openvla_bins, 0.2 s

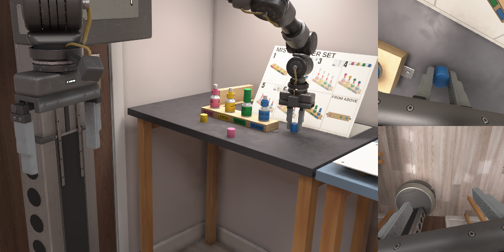R -183 37 610, -1 96 29, -52 24 -82, 110. L 366 1 1450, -2 96 29, 84 17 -52, 26. Base. Camera 447, 1 -96 -29

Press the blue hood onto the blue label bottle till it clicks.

128 128 128 128 128 128 255 122 100 123 128 128 128 0 128 128 128
